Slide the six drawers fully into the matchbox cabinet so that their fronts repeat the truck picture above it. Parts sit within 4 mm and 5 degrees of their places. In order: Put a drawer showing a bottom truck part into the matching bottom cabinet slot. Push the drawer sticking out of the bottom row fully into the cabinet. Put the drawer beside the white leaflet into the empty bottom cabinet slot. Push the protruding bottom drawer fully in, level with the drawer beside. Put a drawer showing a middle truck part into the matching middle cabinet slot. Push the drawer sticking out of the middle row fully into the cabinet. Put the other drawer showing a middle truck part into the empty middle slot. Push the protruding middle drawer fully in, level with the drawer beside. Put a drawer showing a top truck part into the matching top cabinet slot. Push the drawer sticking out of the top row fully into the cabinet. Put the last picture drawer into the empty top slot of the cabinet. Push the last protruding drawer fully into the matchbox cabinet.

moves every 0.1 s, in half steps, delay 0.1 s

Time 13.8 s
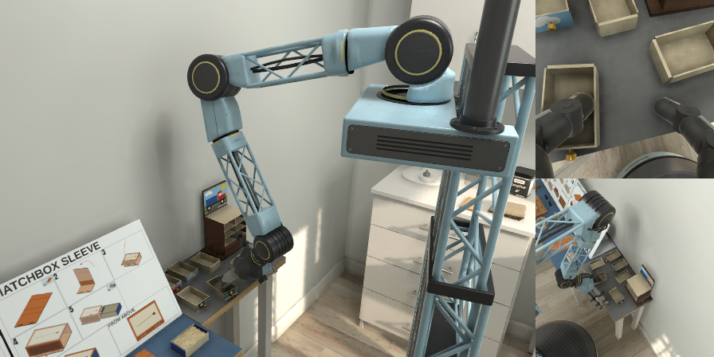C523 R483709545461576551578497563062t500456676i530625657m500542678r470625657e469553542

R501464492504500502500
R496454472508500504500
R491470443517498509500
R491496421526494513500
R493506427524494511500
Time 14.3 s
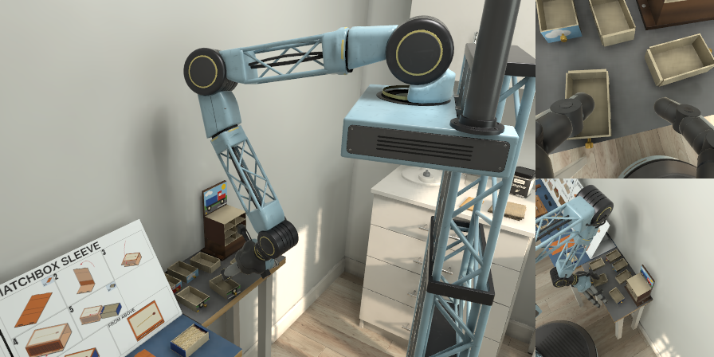C523 R482701537457570557577495564062t500456676i530625657m500542678r470625657e466555530

R495506448517498509500e496548427
R499504476
hold
hold
R500500500
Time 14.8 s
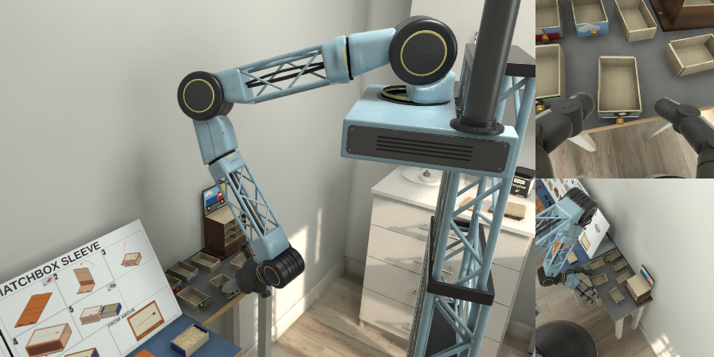C523 R481701528452562563576493565062t500456676i530625657m500542678r470625657e465561521

R500500500500498500500
R502504499500492500500
R502510499500488500500
R495522507502488499500
R486532514500490500500
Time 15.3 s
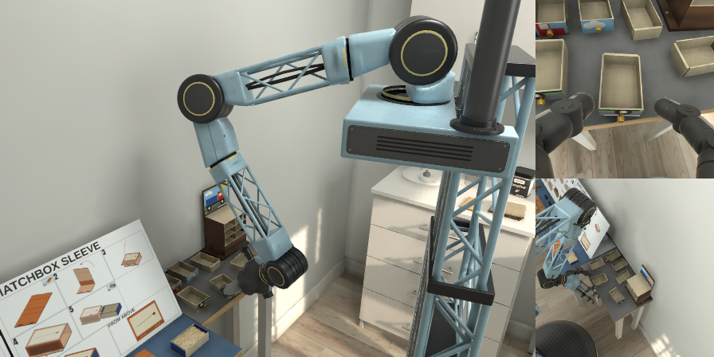C523 R480704528448561559571492570062t500456676i530625657m500542678r470625657e465564519

R487532516500494500500
R490528510t500501500m500498500
R497518505t500505500m500495500
hold
R500500500t500505500m500495500
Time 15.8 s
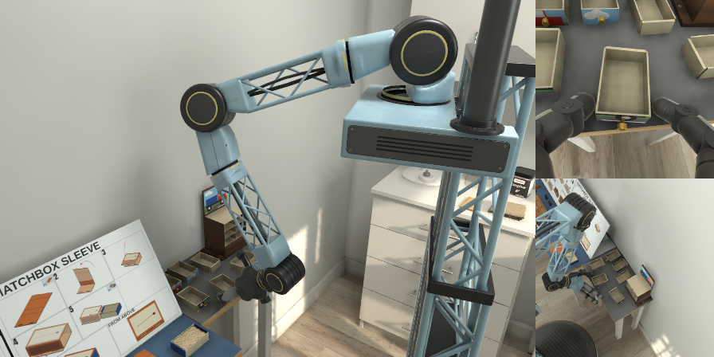C523 R478710531446561558569492572056t500459676i530625657m500538678r470625657e467568519

Rt500505500m500495500
Rt500505500m500495500
Rt500501500m500498500
R500496500t500503499i500495504m500493498r500495504
R503482498t500504499i500493506m500492498r500493506
R507466499t500505499i500492506m500491498r500492506
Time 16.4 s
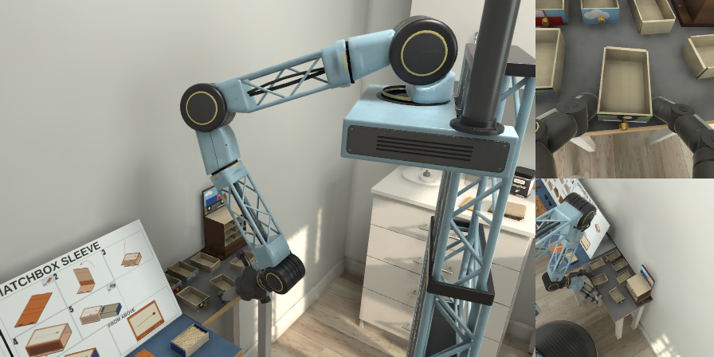C523 R478709530446562558569492572051t500461676i530622659m500535678r470622659e466566519

R516454513500498500500i500492506m500493499r500492506
R525450531i500492506r500492506
R535464557501496502500i500492505r500492505e499480524
R542484576501494502500i500492505r500492505e506500531
R545494587501492502500i500492505r500492505e511510540
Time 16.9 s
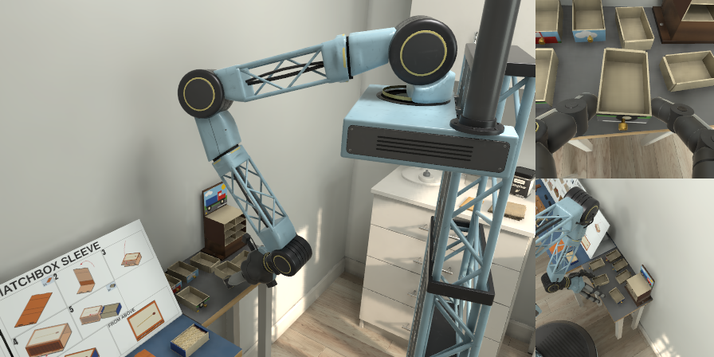C523 R484699539445561557567492574050t500461676i530610668m500535678r470610668e466560525

R545494589501494502500e513512543
R547494588501494502500i500494504r500494504e513512543
R547494588500494500500e516512543
R545494589500494500500e516512543
R544494588503494500500e518516542
